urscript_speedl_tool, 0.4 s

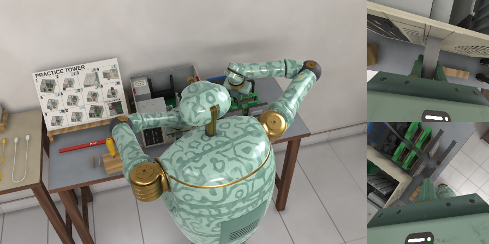R 186 1159 1306, 15 94 30, 89 0 -45, 0. L -110 1352 1279, -10 91 41, 97 0 23, 25. Base. Camera 2238, -4 70 71, 100 6 0

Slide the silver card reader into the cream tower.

speedl(in_tool([0.000, 0.000, 0.000, 0.00, 0.00, 0.00]), a=5) # right
rq_move(255) # right
speedl(in_tool([0.003, 0.001, 0.002, 0.00, 0.00, 0.00]), a=5) # left
rq_move(255) # left
set_base([0.000, 0.000, 0.000])
